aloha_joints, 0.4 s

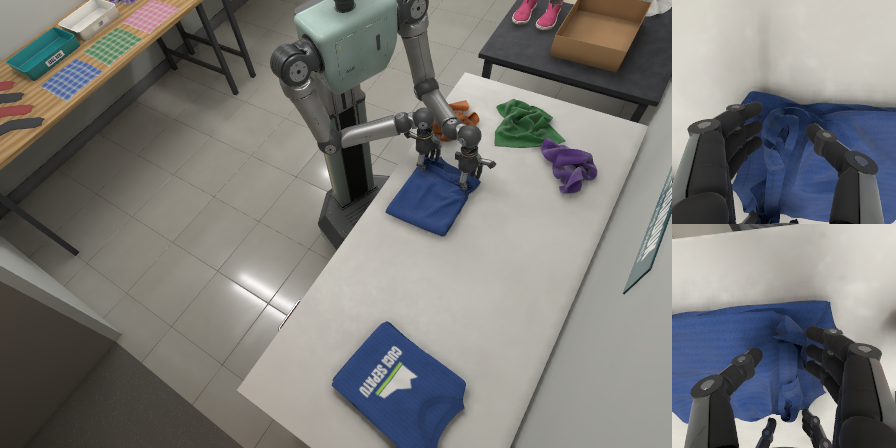R joints 9 -4 -60 99 13 -101 -65, 346 125 863, 9 5 -99, -39 92 1, 50, tips 0 -35 145, 23 33 147, 0 33 147, -23 33 147. L joints 8 7 -18 100 24 -102 108, 512 192 860, 9 4 -99, 40 -92 0, 51, tips 0 35 145, 23 -33 147, 0 -33 146, -23 -33 147. Torso joints 849. Base. Camera 1219 -636 2266, -51 18 -84, 53 84 -14
[0.144, 0.114, -0.322, 1.737, 0.415, -1.776, 1.889, 0.40, 0.000, 0.035, 0.145, 0.023, -0.033, 0.147, 0.000, -0.033, 0.146, -0.023, -0.033, 0.147, 0.149, -0.063, -1.047, 1.722, 0.219, -1.764, -1.132, 0.40, 0.000, -0.035, 0.145, 0.023, 0.033, 0.147, 0.000, 0.033, 0.147, -0.023, 0.033, 0.147, 0.849, 0.000, 0.000, 0.000]

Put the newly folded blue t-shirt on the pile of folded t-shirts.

[0.145, 0.115, -0.324, 1.737, 0.421, -1.776, 1.884, 0.40, 0.000, 0.036, 0.145, 0.023, -0.033, 0.147, 0.000, -0.033, 0.147, -0.023, -0.034, 0.147, 0.148, -0.064, -1.044, 1.724, 0.210, -1.766, -1.126, 0.40, 0.000, -0.035, 0.145, 0.023, 0.034, 0.147, 0.000, 0.033, 0.147, -0.023, 0.033, 0.146, 0.893, 0.000, 0.000, 0.000]
